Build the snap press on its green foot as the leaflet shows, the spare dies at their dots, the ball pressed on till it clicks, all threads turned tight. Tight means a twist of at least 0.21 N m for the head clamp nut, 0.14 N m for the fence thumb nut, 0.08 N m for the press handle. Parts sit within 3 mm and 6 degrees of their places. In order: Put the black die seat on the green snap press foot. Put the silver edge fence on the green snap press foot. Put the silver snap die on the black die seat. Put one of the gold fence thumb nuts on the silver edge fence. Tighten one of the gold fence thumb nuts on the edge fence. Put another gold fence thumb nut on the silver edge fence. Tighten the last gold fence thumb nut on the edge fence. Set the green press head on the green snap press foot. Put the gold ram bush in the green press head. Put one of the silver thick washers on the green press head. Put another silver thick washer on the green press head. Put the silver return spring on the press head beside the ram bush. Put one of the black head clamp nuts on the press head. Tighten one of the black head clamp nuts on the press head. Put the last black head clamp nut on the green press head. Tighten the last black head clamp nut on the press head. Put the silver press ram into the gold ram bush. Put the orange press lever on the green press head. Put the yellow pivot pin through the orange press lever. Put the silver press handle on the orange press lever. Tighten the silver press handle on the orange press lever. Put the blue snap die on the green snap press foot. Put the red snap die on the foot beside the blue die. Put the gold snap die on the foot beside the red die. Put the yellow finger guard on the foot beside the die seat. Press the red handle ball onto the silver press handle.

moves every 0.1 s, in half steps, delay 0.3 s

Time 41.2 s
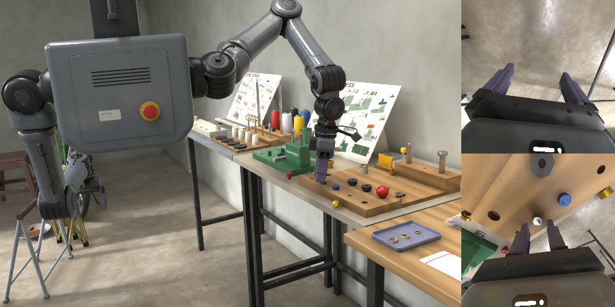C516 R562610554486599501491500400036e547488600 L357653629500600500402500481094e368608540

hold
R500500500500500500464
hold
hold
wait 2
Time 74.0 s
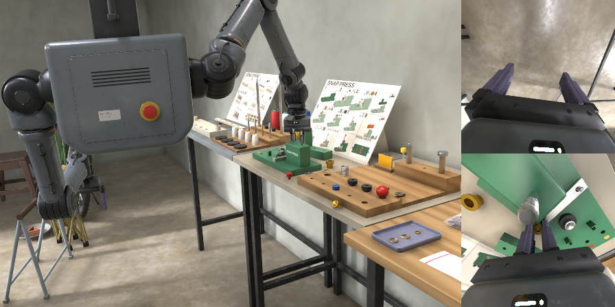C516 R558608631500600500403500525018e528473603 L357653630500600500402500481094e368608540

hold
R498498499500496500500
R500492500500476500500e495494498
R500488500500452500500
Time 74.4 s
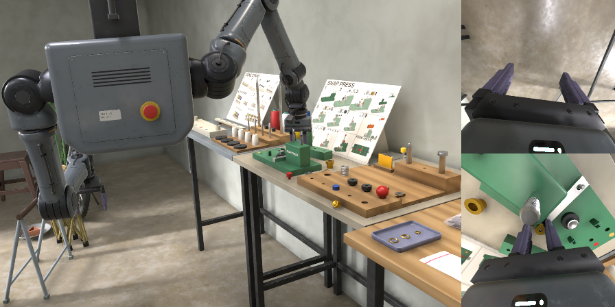C516 R559608630500600499404500526029e528473603 L357653629500600500402500481094e368608540

R500488500500426500500
R500490500500408500500
R499494502500402500500
R500498500500400500500
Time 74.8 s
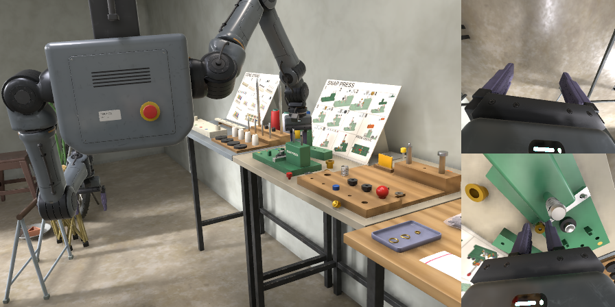C516 R558606630500600499400500491029e524472604 L357653629500600500402500481094e368608540

R502500501500400500500
R500500500500400500500e476512520
R500500500500400500500
R500500500499400502500
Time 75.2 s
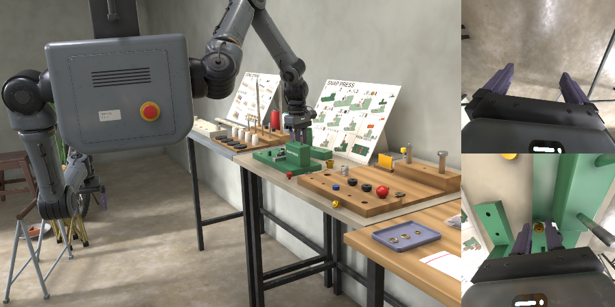C516 R558605631500600500435500424029e516474610 L357653629500600500402500481094e368608540

R500500500499400502500
R500500500500402500500
R500500500500400500500
R500500500500400500500e479518517
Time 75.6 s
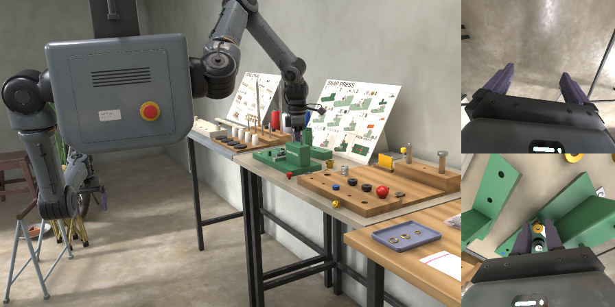C516 R558605631500600499507499400029e511478615 L357653629500600500402500481094e368608540

R500500500500400500500
R500500500500400500500
R500500500499400502500
R500500500499400502500
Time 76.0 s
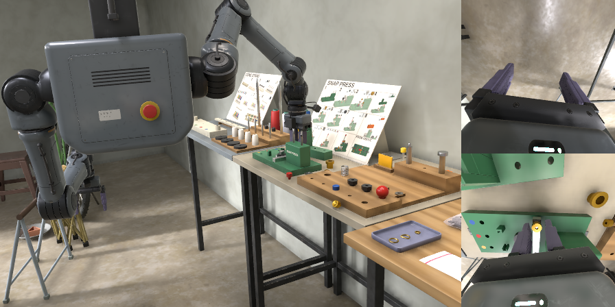C516 R558605631501600499575499434029e505482619 L357653629500600500402500481094e368608540

R500500500502400501500e484522512
R500500500502402501500
R501500498500402500500
R500500500500400500500
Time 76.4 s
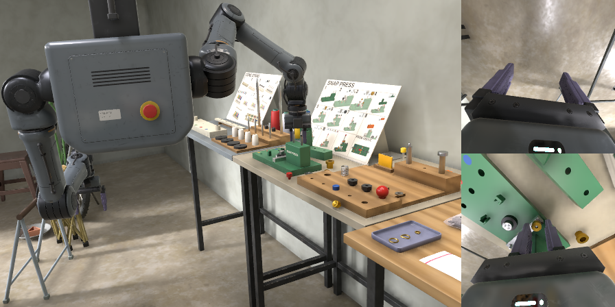C516 R558605631500600500600500505029e500488623 L357653629500600500402500481094e368608540

R500500500500400500500e486524511
R500500500500400500500
R502500501500400500500
R500500500497400501500e490526509
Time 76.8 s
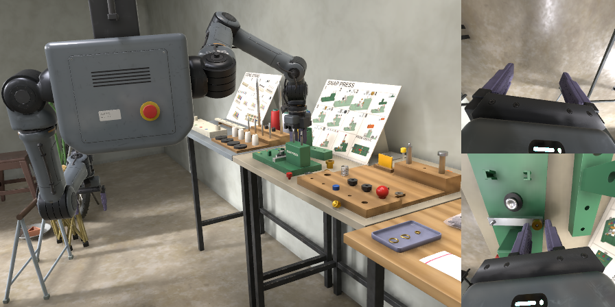C516 R558605631500600500568500573029e496494626 L357653629500600500402500481094e368608540

R500500500499400502500
R500502500500400500500
R500506500500400500500
R500510500500404500500e495528507
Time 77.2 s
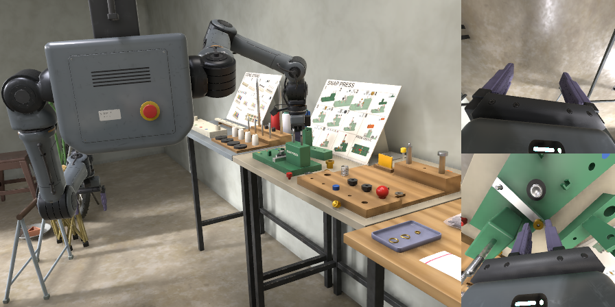C516 R558605631500600500497500600029e493500628 L357653629500600500402500481094e368608540

R500512500500420500500
R500510500500440500470
R500506500500466500500
R500502500
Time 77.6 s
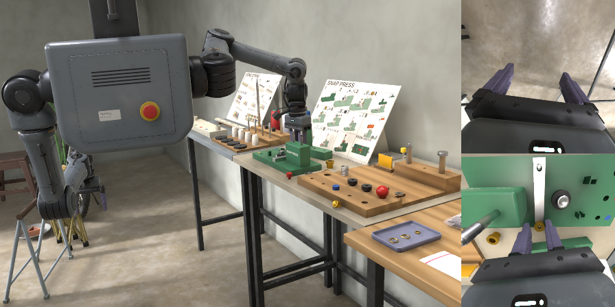C516 R558607631500600500433500574029e491507630 L357653629500600500402500481094e368608540

hold
hold
hold
hold
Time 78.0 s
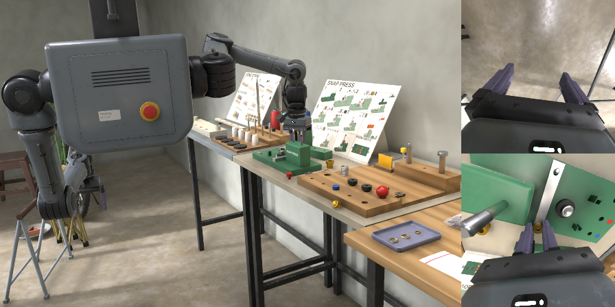C516 R558608631500600500422500562020e491509630 L356653630500600500402500481094e368608540

hold
R504500495498526499500
R504500495498552499500
R504500495500576500500e509474495
R504500495500594500500
R504500495498602499500
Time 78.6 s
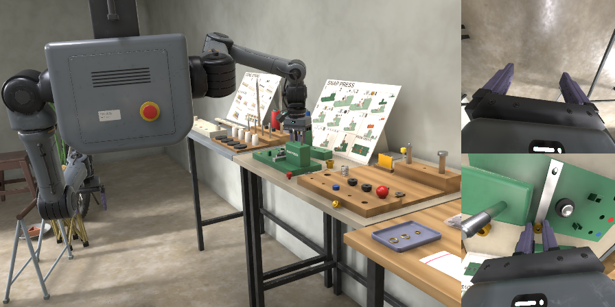C516 R558608631500600500431500572020e491508630 L357653630500600500402500481094e368608540

R504500495498604499500e515470491
R504500495498604499500
R504500495498602499500
R506500496499602497500e516470489
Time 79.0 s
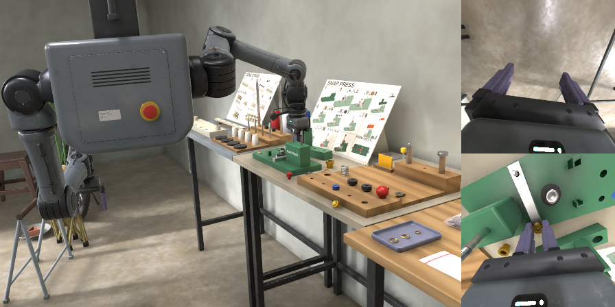C516 R558608631500600500493500600020e494502628 L357653630500600500402500481094e368608540

R506500496499604497500
R505500498501604498500
R505500498501604498500
R505500498500604500500e524470485
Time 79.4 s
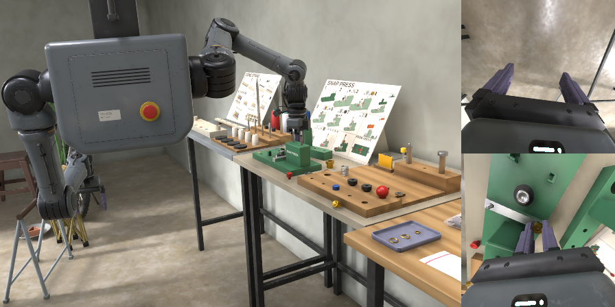C516 R558608631500600500565500576020e497495626 L357653630500600500402500481094e368608540

R505500498498602499500
R508500497499602497500
R508500497499604497500e525472483
R508500497499604497500
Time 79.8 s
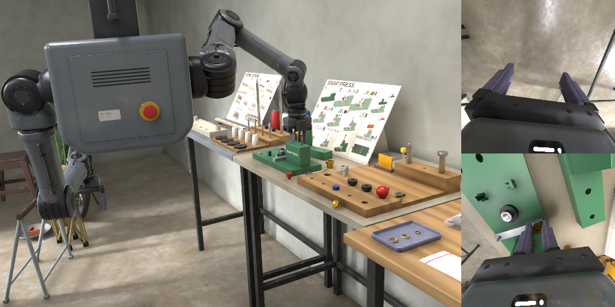C516 R558608631499600500598501518020e500491624 L356653629500600500402500481094e368608540

R508500497499604497500
R508500497499604497500
R508500497499604497500e531476479
R508500497499604497500
